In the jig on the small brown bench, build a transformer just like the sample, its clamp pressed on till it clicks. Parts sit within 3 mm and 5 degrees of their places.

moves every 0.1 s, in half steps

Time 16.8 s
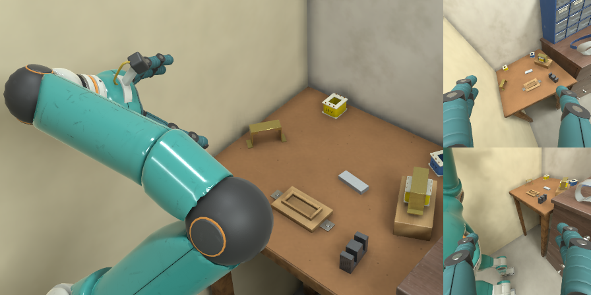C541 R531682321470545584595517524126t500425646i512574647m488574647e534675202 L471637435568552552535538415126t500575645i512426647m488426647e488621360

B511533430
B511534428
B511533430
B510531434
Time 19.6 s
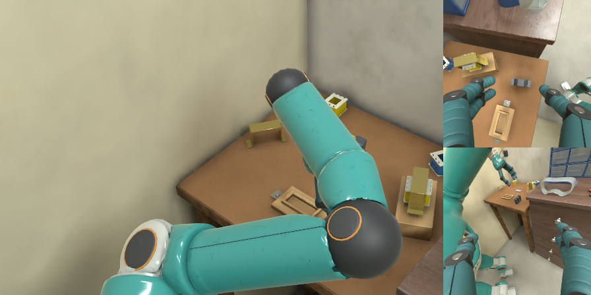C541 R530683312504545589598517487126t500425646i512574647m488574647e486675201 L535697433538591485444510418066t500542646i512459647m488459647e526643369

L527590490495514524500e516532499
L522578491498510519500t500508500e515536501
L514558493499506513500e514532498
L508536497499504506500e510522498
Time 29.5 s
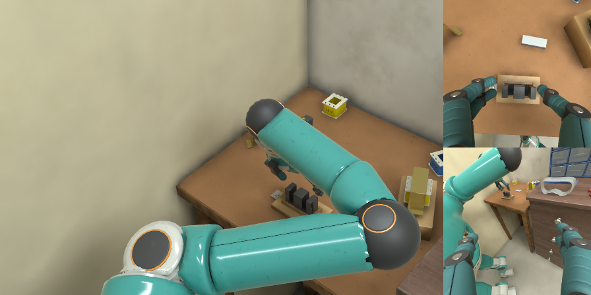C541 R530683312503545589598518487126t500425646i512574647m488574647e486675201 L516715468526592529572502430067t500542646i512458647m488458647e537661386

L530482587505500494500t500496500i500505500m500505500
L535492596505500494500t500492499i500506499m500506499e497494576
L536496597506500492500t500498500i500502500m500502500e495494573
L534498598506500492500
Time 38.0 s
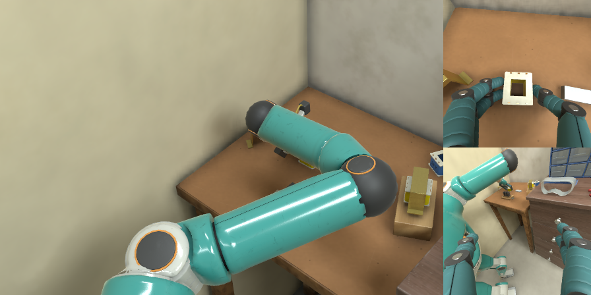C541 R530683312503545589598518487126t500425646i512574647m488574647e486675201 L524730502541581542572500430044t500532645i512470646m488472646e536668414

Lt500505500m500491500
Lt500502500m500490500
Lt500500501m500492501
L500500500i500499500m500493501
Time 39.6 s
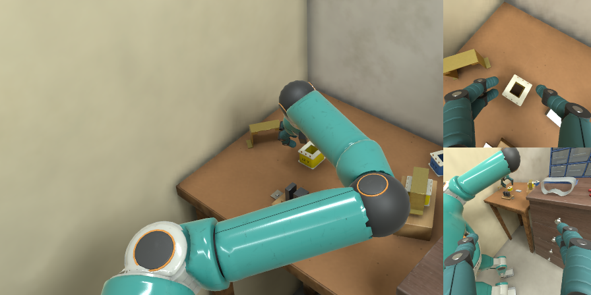C541 R530683312503545589598518487126t500425646i512574647m488574647e486675201 L524720502512586549597500478062t500540645i512462646m488461647e538666402

L502500501493464501500e502506496
L504500500493464501500
L504498502493464501500
L502500501494464499500
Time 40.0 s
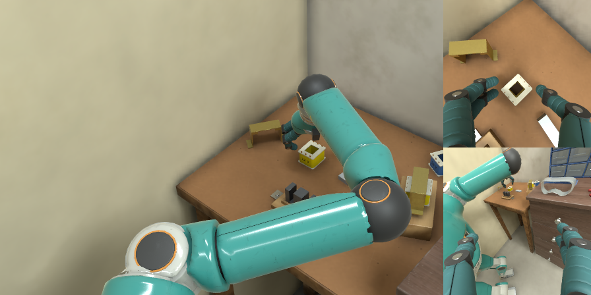C541 R530683312503545589598517487126t500425646i512574647m488574647e486675201 L524720502498589546600500505062t500540645i512462646m488461647e538668402

L502500501494464499500
L502500501494464499500
L502500501492464498500e499508517
L502500501493466497500
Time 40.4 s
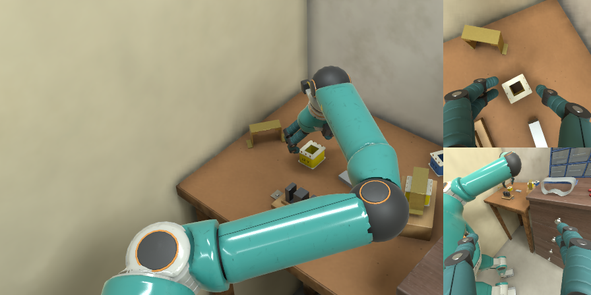C541 R530682312504545589598517487126t500425646i512574647m488574647e486675201 L525720502487591540595500531062t500540645i512462646m488461647e539672405

L503502504495466497500
L503502504495464497500
L501500503493464497500
L502502501493466497500e494496526
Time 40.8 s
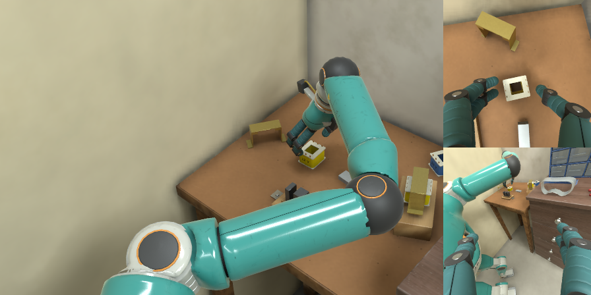C541 R530683312503545589598518487126t500425646i512574647m488574647e486675201 L525720503480593532585500553062t500540645i512462646m488461647e538674410

L502502501495468497500
L502502501495472496500
L501504503497480496500
L499502502498486499500
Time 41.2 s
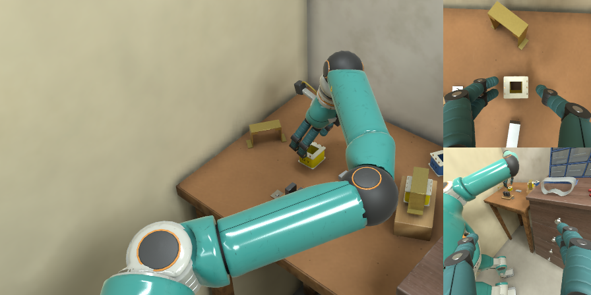C541 R530683312503545589598518487126t500425646i512574647m488574647e486675201 L525721503476594525571500570062t500540645i512462646m488461647e537674414

hold
hold
hold
L504510497501500498500
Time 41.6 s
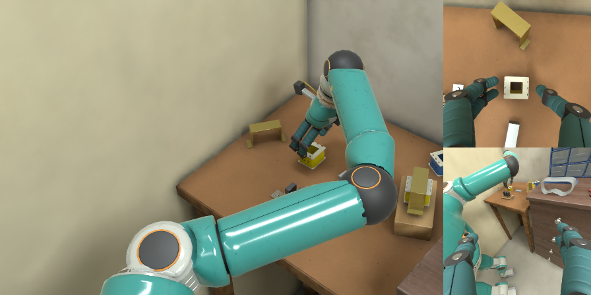C541 R530683312503545589598518487126t500425646i512574647m488574647e486675201 L525721503476594524570500571062t500540645i512462646m488461647e537674415

L503520495501498498500
L502530496
L500534500
L500528500
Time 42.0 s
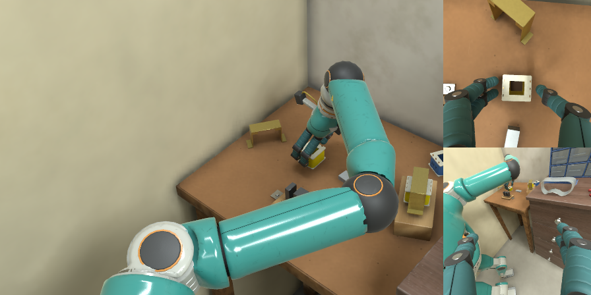C541 R530683312503545589598518487126t500425646i512574647m488574647e486675201 L525727502476594524569499572062t500540645i512462646m488461647e537678414

L500520500
hold
L500504500
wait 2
Lt500496500i500504500m500504500
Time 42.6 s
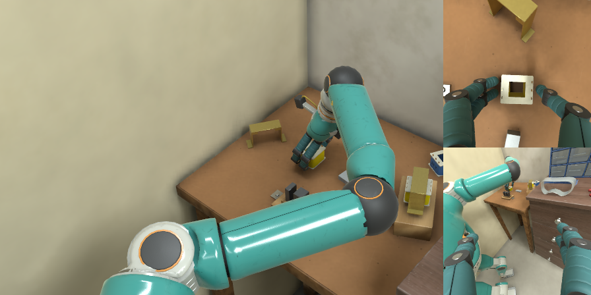C541 R530683312503545589598517487126t500425646i512574647m488574647e486675201 L525730502476594524569499572062t500540645i512462646m488461647e537679414

Lt500495500i500505500m500505500
Lt500495500m500505500
Lt500495500i500505500m500505500
Lt500495500i500505500m500505500
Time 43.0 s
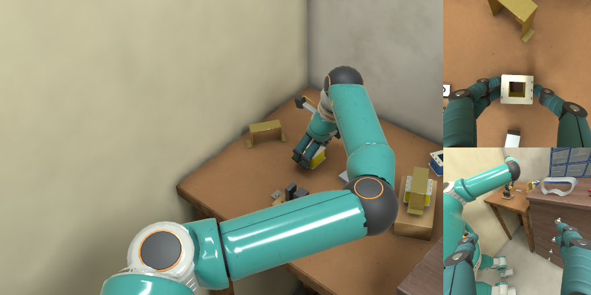C541 R530683312503545589598518487126t500425646i512574647m488574647e486675201 L525730502476594524569499572052t500535646i512467646m488466647e537679414

Lt500495500i500505500m500505500
Lt500495500i500505500m500505500
Lt500498500i500499500m500505500
Lt500493498i500505499m500505499
Lt500479493i500516496m500515496
Lt500467486i500526492m500525491
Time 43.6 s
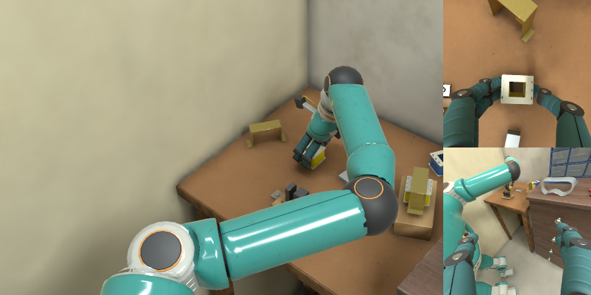C541 R530683312503545589598518487126t500425646i512574647m488574647e486675201 L525730502476594524570499572042t500530645i512470646m488470647e537679414

Lt500465485i500528491m500528490
L500498500t500465484i500529490m500529490
L500488500
L500476500e499482502
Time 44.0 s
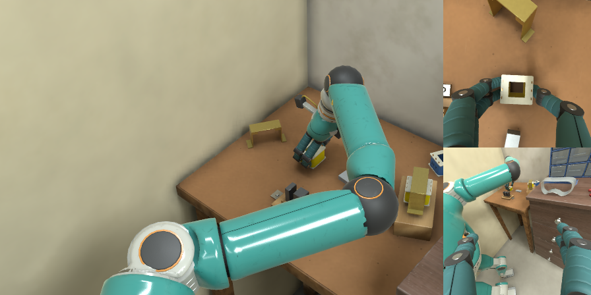C541 R530683312503545589598518487126t500425646i512574647m488574647e486675201 L525729502476594524569499572040t500528645i512471646m488471646e537679414

L500470500t500466485e498474504
L498472499e498480504
L498482499
hold
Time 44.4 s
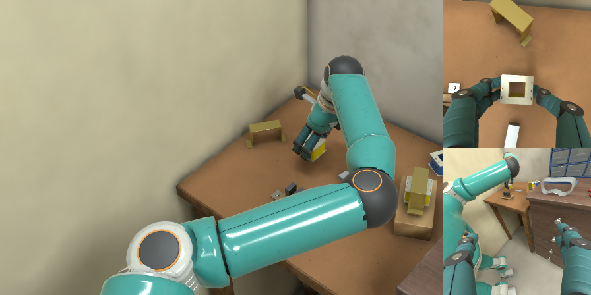C541 R530682312504545589598517487126t500425646i512574647m488574647e486675201 L525724502476594524569499572040t500528645i512471646m488471646e537675414

hold
hold
L499488497
L497474492
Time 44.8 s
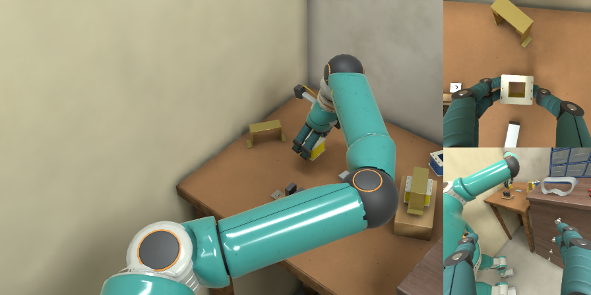C541 R530683312503545589598518487126t500425646i512574647m488574647e486675201 L525722502476594524569499572040t500528645i512471646m488471646e537675414

L494460471
L489454448
L487456425e508476431
L482466412e507482415
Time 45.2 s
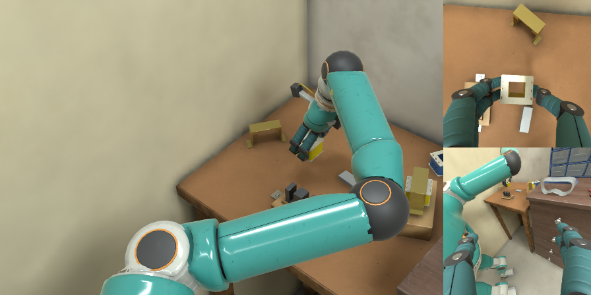C541 R530683312503545589598518487126t500425646i512574647m488574647e486675201 L523713489477594524570498572040t500528645i512471646m488471646e538670404

L479476404499502502500e503490409
L480486402e498494406
L481498409e494504409
L484508422499500502500e492512423
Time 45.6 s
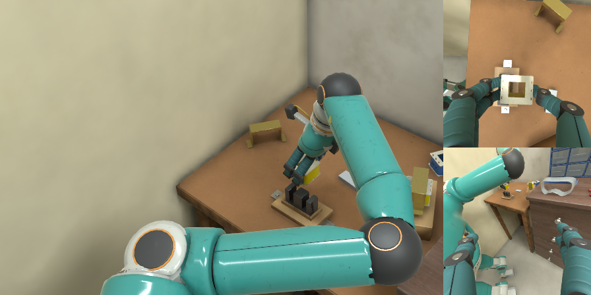C541 R530683312503545589598518487126t500425646i512574647m488574647e486675201 L518711469477594525570498571040t500528645i512471646m488471646e538669384

L490514447e493514448
L494516471e496510471
L496510489
L499502497
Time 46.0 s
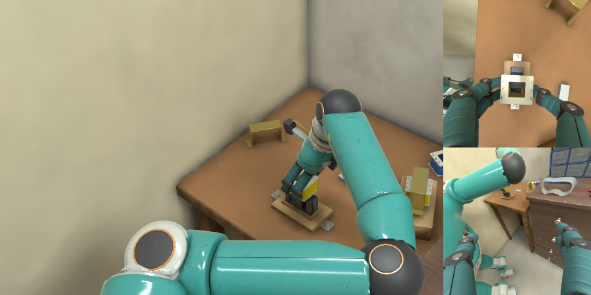C541 R530682312503545589598517487126t500425646i512574647m488574647e486675201 L517714463477594525570499571040t500528645i512471646m488471646e537671376

hold
hold
L496504503
L495508506
L495510506
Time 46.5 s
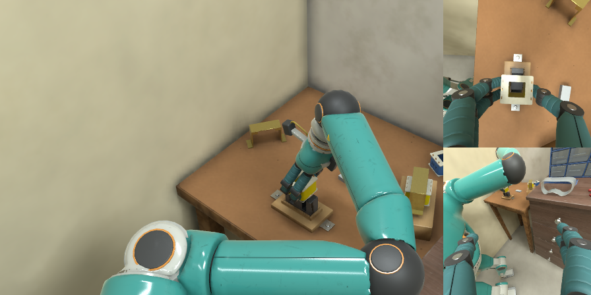C541 R530683312503545589598518487126t500425646i512574647m488574647e486675201 L516715464476594524570499571040t500528645i512471646m488471646e537672377

L496512503
L500512500
L500508500
L500504500
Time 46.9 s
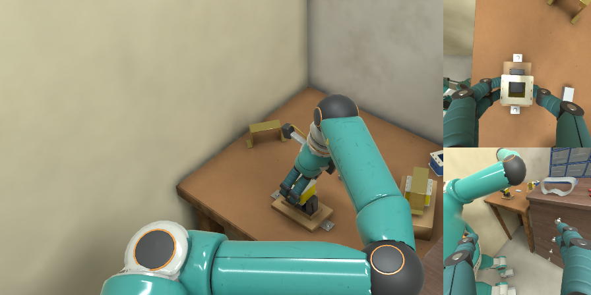C541 R530683312503545589598518487126t500425646i512574647m488574647e486675201 L516717464476594524570499571040t500528645i512471646m488471646e538673377

hold
hold
hold
L500506500
L500516500
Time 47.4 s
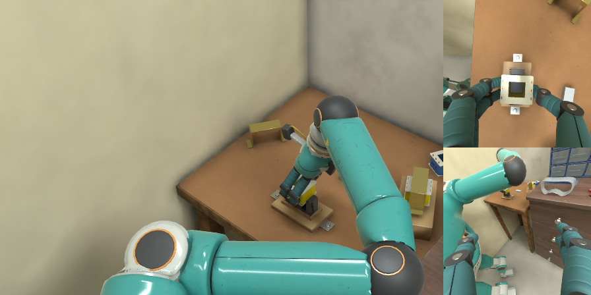C541 R530683312503545589598518487126t500425646i512574647m488574647e486675201 L516718464476594524570499571040t500528645i512471646m488471646e538674377

L500522500
L501524498
L501522498
L500518500
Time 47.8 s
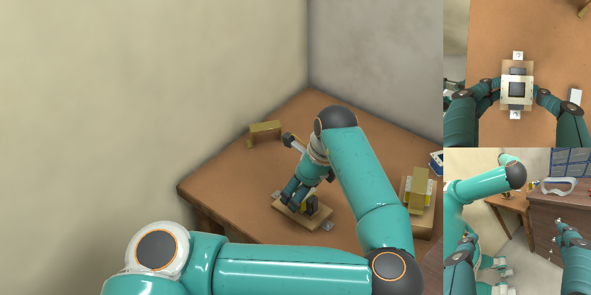C541 R530683312503545589598518487126t500425646i512574647m488574647e486675201 L516723464476594524570499571040t500528645i512471646m488471646e538677377

L500510500
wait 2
Lt500474490i500522493m500522493
Lt500491498i500508499m500508499
Lt500501500i500499500m500499500
Lt500502500i500498500m500498500
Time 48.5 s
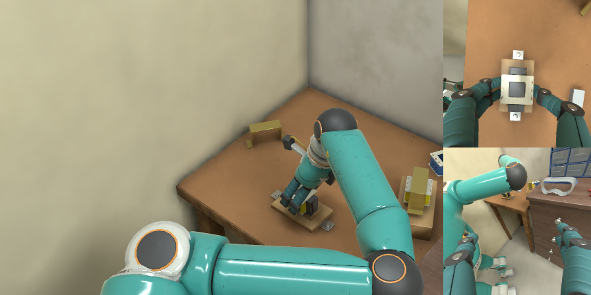C541 R530683312503545589598518487126t500425646i512574647m488574647e486675201 L516724464476594524570499571043t500530645i512470646m488470647e538678377

Lt500502500i500497500m500497500
L500502500t500503500i500496500m500496500
Lt500505500i500495500m500495500
Li500497500
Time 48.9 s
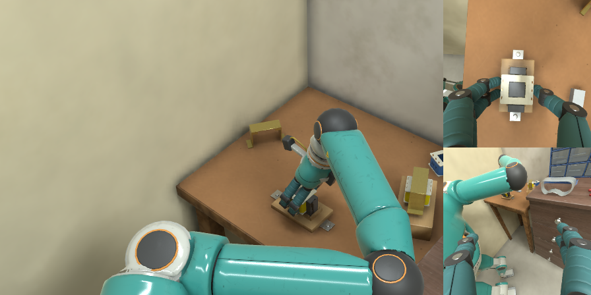C541 R530683312503545589598518487126t500425646i512574647m488574647e486675201 L516724464476594524570499571051t500534645i512466646m488466647e538678377

Li500498500m500498500
Lt500502501
hold
hold
L500488500
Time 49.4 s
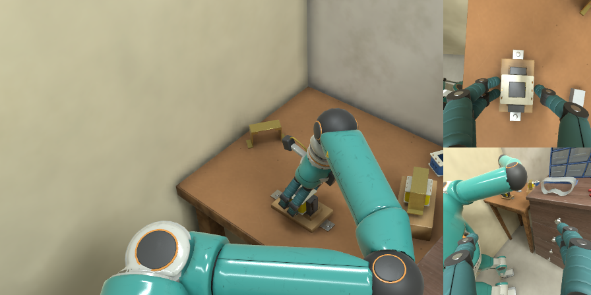C541 R530683312503545589598518487126t500425646i512574647m488574647e486675201 L516724464476594524570499571056t500537646i512464646m488464647e538678377

L502472501t500496500i500504500m500504500e499478502
L514452509497502496500t500495500i500505500m500505500e499458515
L530442521493504492500t500495500m500505500e500444533
L555456537484508486500t500495500i500505500m500501500
